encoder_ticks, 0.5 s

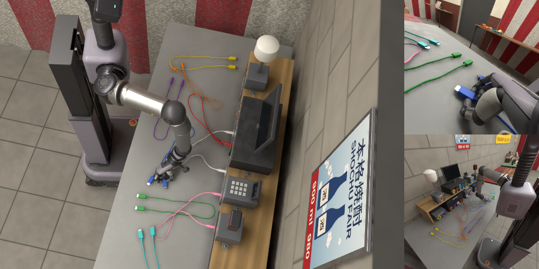R joints 108 25 -7 102 115 48 39, 284 -407 -2, 8 -48 -87, -99 -15 -1, 6, tips 15 25 90, 15 51 91, 5 36 57, -8 34 51. Torso joints 793. Base. Camera 324 -1004 1816, 6 42 -91, 100 0 7
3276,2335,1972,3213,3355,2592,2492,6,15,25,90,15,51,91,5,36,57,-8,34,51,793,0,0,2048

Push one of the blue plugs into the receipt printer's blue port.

3326,2333,1958,3251,3353,2601,2486,0,16,37,85,17,39,85,5,37,53,-8,35,47,793,0,0,2048
